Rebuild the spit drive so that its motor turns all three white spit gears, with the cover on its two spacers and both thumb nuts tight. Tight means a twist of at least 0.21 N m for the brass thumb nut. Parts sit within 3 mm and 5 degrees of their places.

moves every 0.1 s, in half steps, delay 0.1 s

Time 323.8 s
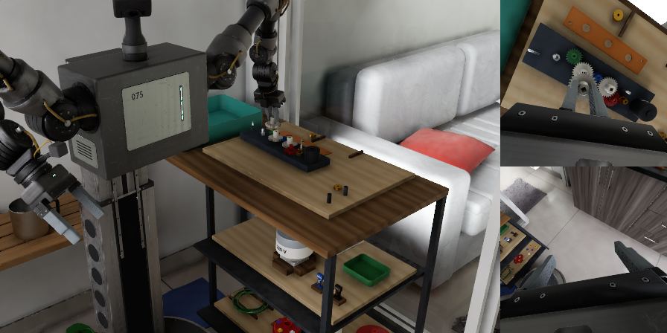C526 R424645484568571482489485402110e347546521 L522699768516595525584500446021e518574731

L459528592500468500500
L472530564503478500500
L487528532503488500500
L496522507
L497516500
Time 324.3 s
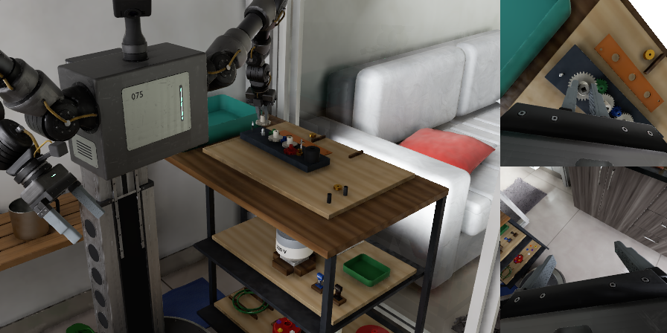C526 R424645484568571482489485402110e347546521 L513706787511595529594500466021e516584738

L499510499
hold
hold
hold
hold
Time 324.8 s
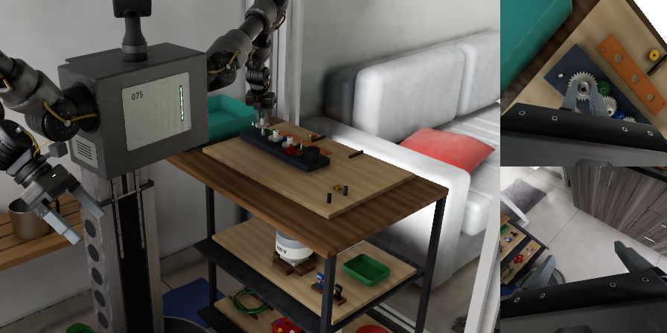C526 R424645484568571482489485402110e347546521 L513708787510595529594500467021e517587739

L501506499500498500500
L501514499
L501520499
L500518500
L501518499
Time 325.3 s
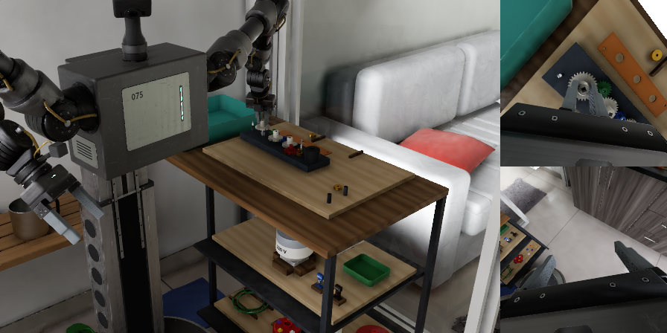C526 R424645484568571482489485402110e347546521 L513711787510595529595500467021e517589739

L501518499
L500520500
L500520500
hold
L500504500
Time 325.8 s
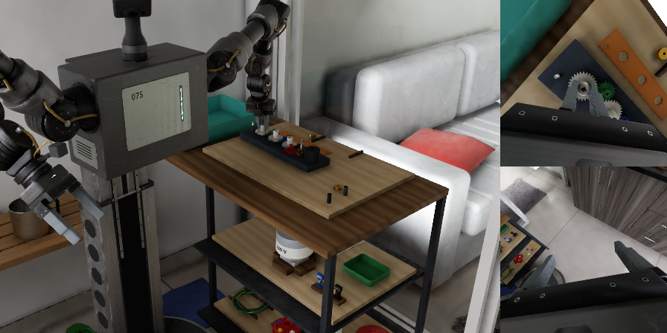C526 R424645484568571482489485402110e347546521 L513715787510595529595500467021e518593740

L500502500
hold
hold
L500502500499500501510
L500502500499500501509
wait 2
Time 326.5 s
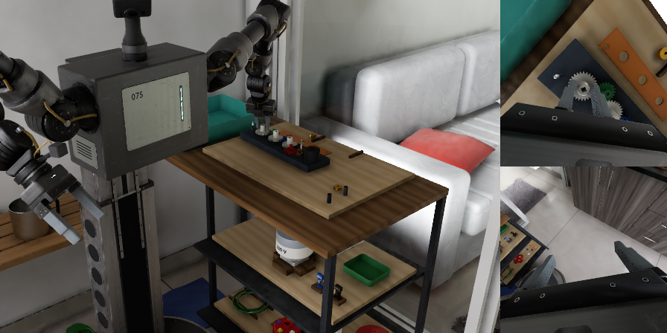C526 R424645484568571482489485402110e347546521 L513716787510595529595500467031e519594740

L499486499
L499464499
L507442487500504500500
L524430462500514500500
L541434435500522500500
